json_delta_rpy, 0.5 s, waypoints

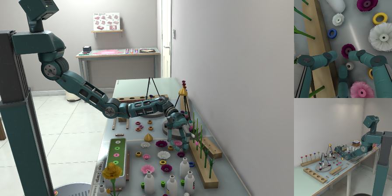R 565 -426 35, -7 -64 -76, -32 74 -59, 27, tips 0 -22 153, 19 11 152, -19 11 152. Base. Camera 115 -1187 620, 33 87 -36, 93 -36 -3

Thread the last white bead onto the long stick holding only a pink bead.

{"arm": {"position": {"x": -17.2, "y": 3.0, "z": -2.3}, "rotation": {"roll": 10.5, "pitch": -2.7, "yaw": -11.2}, "thumb": {"thumb_x": 0.0, "thumb_y": -0.1, "thumb_z": 0.0}, "index": {"index_x": -0.1, "index_y": 0.3, "index_z": 0.0}, "middle": {"middle_x": -0.2, "middle_y": -0.1, "middle_z": 0.0}}}
